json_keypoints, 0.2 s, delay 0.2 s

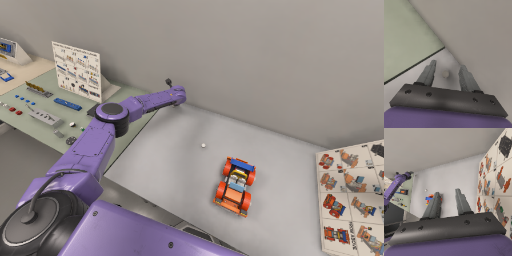R 425 -450 1175, 55 49 -68, 14 -85 -50, 36. L 755 347 912, 56 43 -71, 61 -79 0, 57. Base. Camera 122 22 1520, 59 19 -79, 30 -95 0
{"right": {"points": [359.2, -508.8, 1256.0, 421.3, -426.1, 1188.9, 429.3, -474.3, 1160.7]}, "left": {"points": [687.8, 295.5, 996.6, 778.5, 316.8, 911.9, 731.8, 377.5, 911.8]}, "base": [0.0, 0.0, 0.000]}

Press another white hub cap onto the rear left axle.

{"right": {"points": [331.6, -618.7, 1247.8, 412.9, -555.8, 1179.8, 407.5, -604.5, 1151.7]}, "left": {"points": [687.7, 295.5, 996.9, 778.4, 316.8, 912.2, 731.7, 377.5, 912.0]}, "base": [0.1, 0.0, 0.000]}
